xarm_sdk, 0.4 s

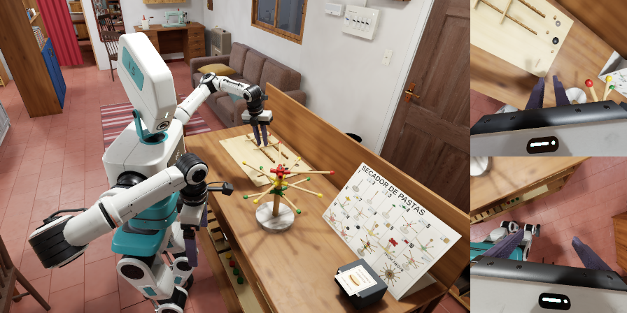R 294 -327 290, 0 0 -100, 0 -100 0, 128. L 461 306 249, 22 8 -97, 91 -36 18, 23. Base. Camera 449 -853 949, -8 82 -56, 99 11 1
right.set_servo_cartesian([294.4, -326.6, 290.4, -179.9, 0.0, 0.0])
right.set_gripper_position(850)
left.set_servo_cartesian([461.3, 305.9, 249.4, 169.5, -9.1, 70.0])
left.set_gripper_position(150)
base.move(0.0, 0.0, 0.0)

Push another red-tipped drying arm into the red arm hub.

right.set_servo_cartesian([294.5, -326.8, 290.3, -180.0, 0.0, 0.0])
left.set_servo_cartesian([466.7, 400.5, 204.5, 172.8, -10.5, 58.9])
base.move(0.0, -0.1, 0.0)
